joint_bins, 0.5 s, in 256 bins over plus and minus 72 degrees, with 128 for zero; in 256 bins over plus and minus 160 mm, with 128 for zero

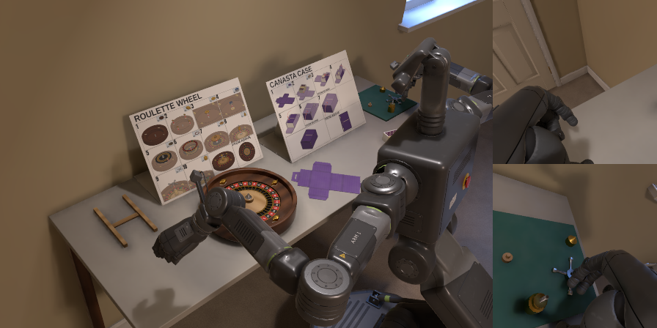R joints 120 110 -107 101 -123 69 -133, 334 -674 867, 0 0 -100, 62 -78 0, 43, tips 15 18 124, 24 76 125, 6 76 125, -10 40 66, -21 39 60. L joints 86 98 -76 116 -125 70 -79, 439 541 924, 38 -15 -91, -36 -93 1, 29, tips 15 -16 124, 15 -78 125, 6 -43 74, -10 -40 66, -22 -39 59. Torso joints 204. Base. Camera -211 1104 1824, 48 -64 -60, -80 -60 1

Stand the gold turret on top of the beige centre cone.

122 122 116 128 122 116 144 116 128 128 128 128 128 128 128 128 128 128 128 128 128 128 128 128 128 128 128 128 128 128 79 128 128 128 128 128 128 128 128 128 128 128 128 128 128 128 128 128 128 128
